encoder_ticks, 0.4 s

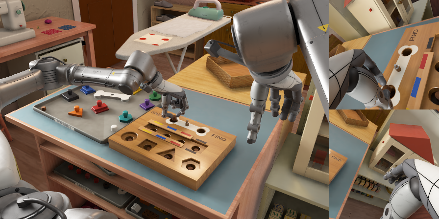R joints 90 92 -54 108 -87 85 -140, 529 -322 291, 0 0 -100, 100 0 0, 104, tips 9 -10 133, 25 112 135, 7 113 135, -11 113 131. L joints 69 49 -60 109 56 -67 46, 697 82 58, 4 -3 -100, -86 50 -5, 3, tips 17 -37 122, 19 -63 123, 7 -47 74, -11 -45 65. Torso joints 542. Camera 33 -536 611, 61 61 -50, 71 -70 1
3072,3096,1439,3275,1054,3017,454,104,9,-10,133,25,112,135,7,113,135,-11,113,131,2828,2603,1368,3289,2686,1285,2568,3,17,-37,122,19,-63,123,7,-47,74,-11,-45,65,542

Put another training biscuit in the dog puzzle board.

3072,3096,1439,3275,1054,3017,454,104,9,-10,133,25,112,135,7,113,135,-11,113,131,2815,2597,1362,3283,2671,1295,2567,0,17,-39,121,19,-61,122,7,-47,74,-11,-44,66,542
